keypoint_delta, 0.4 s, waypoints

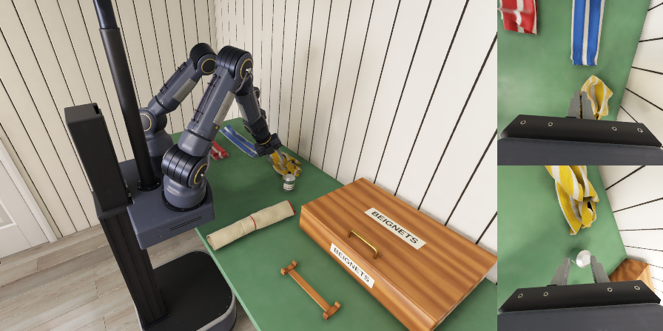R 124 643 1035, 46 87 16, 88 -48 8, 38. L 39 627 1267, 14 99 9, 84 -17 52, 2. Base. Camera 794, 0 55 84, 100 1 0

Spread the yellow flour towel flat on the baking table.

R504511518519494511505482537 L500500498504498504497500500 B500500500
